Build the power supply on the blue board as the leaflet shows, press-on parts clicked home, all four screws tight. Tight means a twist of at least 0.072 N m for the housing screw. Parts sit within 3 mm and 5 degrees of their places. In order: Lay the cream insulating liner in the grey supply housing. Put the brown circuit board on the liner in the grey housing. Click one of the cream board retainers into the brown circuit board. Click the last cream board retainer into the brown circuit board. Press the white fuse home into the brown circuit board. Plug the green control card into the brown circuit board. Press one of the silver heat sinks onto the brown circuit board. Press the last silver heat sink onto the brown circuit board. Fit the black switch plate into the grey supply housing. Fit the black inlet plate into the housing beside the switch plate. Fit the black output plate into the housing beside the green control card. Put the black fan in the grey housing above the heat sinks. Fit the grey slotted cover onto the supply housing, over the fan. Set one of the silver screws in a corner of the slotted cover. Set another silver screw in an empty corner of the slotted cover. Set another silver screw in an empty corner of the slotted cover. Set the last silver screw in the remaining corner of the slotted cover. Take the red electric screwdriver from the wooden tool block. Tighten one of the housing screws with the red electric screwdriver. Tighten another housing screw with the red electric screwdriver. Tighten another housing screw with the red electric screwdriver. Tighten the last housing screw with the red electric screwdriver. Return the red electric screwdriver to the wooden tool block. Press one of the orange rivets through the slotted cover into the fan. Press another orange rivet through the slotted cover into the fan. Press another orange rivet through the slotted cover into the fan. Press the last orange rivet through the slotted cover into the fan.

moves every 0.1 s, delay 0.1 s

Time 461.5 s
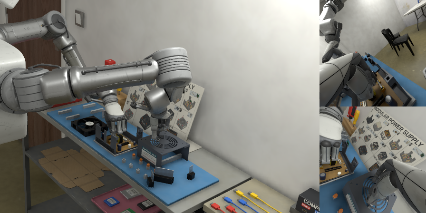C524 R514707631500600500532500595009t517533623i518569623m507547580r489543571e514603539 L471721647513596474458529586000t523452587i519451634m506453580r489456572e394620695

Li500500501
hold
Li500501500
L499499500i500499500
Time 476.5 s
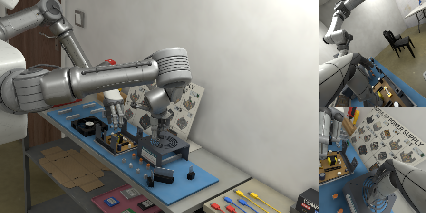C524 R514707631500600500532500595009t517533623i518569623m507547580r489543571e514603539 L469704649513596474456529585090t510502634i525395636m507397635r489456572e390607696

L500494512500487502500t502490500i500510500m500511500
L501497515501483502500t502490500i500510500m500511500
L501499516501481502500t502490500i500510500m500511500
L500500515500481502500t502490500i500510500m500511500
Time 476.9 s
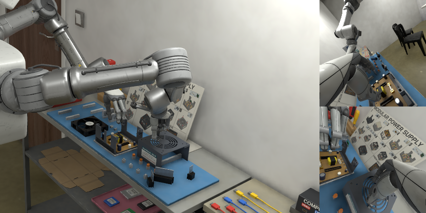C524 R514707631500600500532500595009t517533623i518569623m507547580r489543571e514603539 L470702655515596478439527574063t512489634i525408636m507411635r489456572e383605699

L500500514500483502500t502490500i500510500m500511500
L500501514501484502500t502491500i500511500m500511500
L501501513501485501500t501491500i500511499m500511500
L501501512501485501500t501491500i500511499m500505500
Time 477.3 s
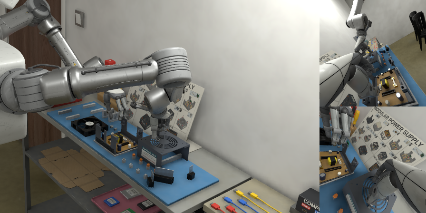C524 R514707631500600500532500595009t517533623i518569623m507547580r489543571e514603539 L471703661517597482421524557038t514477634i525421636m507425635r489456572e375609703

L500500512500484502500t501491500i500506500m500505500
L500500513500484502500t500497500i500504500
L501500513501485501500t500497500i500504500
L501501512501485501500i500501500
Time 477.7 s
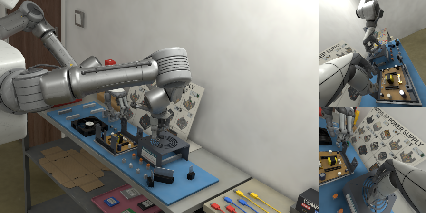C524 R514707631500600500532500595009t517533623i518569623m507547580r489543571e514603539 L471703667517598486410521538022t515469634i525430635m507432635r489456572e368616706

L501501512501485502500t501491498i500504499m500504498r500500498
L501501513501485502500t500499500i500501500m500501500r500501500
L501500513501484501500t500497500i500502500m500502500r500500499
L501500512501484501500t500493498i499504499m500503499r500500498
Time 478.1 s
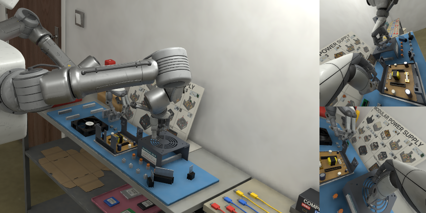C524 R514707631500600500532500595009t517533623i518569623m507547580r489543571e514603539 L472704673517598491403518517015t516465634i525433635m507434635r489457571e363624708

L501501512501485501500t499500500i500499500m500499500r500500501
L501501512500485502500t499503501i500499501r500500501
L501501512500485502500
L502500512501485502500
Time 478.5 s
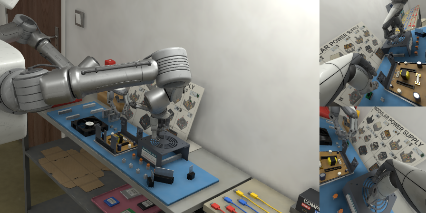C524 R514707631500600500532500595009t517533623i518569623m507547580r489543571e514603539 L473704679516599495401515495016t516465634i525433635m507433635r489457571e361631708

L501501512501485502500
L502500512501485502500
L501501513501484502500
L501500513501484502500
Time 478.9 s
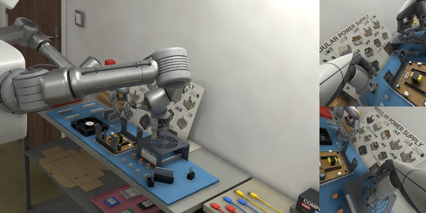C524 R514707631500600500532500595009t517533623i518569623m507547580r489543571e514603539 L474705684513599499404513474017t516466635i525433636m507433635r489457571e362634708

L501501513501485502500
L502501513501485502500
L502502513501484502500
L502503513501483502500
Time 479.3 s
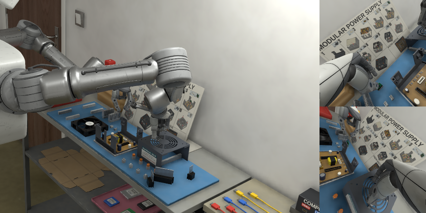C524 R514707631500600500532500595009t517533623i518569623m507547580r489543571e514603539 L475706690510599502413510453017t516466635i525433636m507433635r489457571e365636707

L501505512501485502500
L501506509501489502500
L500508506501493501500
L500511504501495500500
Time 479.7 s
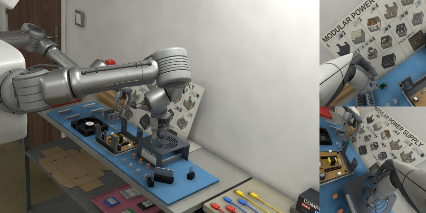C524 R514707631500600500532500595009t517533623i518569623m507547580r489543571e514603539 L476708695507600504423508437017t516466635i525433636m507433635r489457571e370639705

L499516501e506509497
L499518500e505509497
L499512499e505509497
hold
